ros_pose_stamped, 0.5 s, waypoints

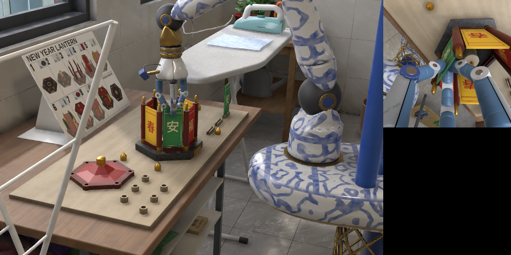R 452 4 157, -5 2 -100, 29 -96 -3, 1, tips 0 -11 146, 6 4 146, -6 4 146. Base. Camera 187 1442 671, 14 -92 -36, -99 -16 3
pose: {position: {x: 0.4515, y: 0.0036, z: 0.1567}, orientation: {x: -0.989, y: -0.146, z: 0.025, w: 0.014}}
gripper: {position: 0.0010}
thumb: {thumb_x: 0.0000, thumb_y: -0.0108, thumb_z: 0.1465}
index: {index_x: 0.0062, index_y: 0.0039, index_z: 0.1460}
middle: {middle_x: -0.0061, middle_y: 0.0043, middle_z: 0.1462}
base: {forward: 0.0000, left: 0.0000, turn_left: 0.000}

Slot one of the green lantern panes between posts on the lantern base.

pose: {position: {x: 0.4523, y: 0.0028, z: 0.1449}, orientation: {x: -0.989, y: -0.146, z: 0.024, w: 0.014}}
gripper: {position: 0.0000}
thumb: {thumb_x: 0.0000, thumb_y: -0.0043, thumb_z: 0.1435}
index: {index_x: -0.0005, index_y: -0.0004, index_z: 0.1415}
middle: {middle_x: 0.0010, middle_y: -0.0002, middle_z: 0.1422}
base: {forward: 0.0001, left: 0.0000, turn_left: 0.000}
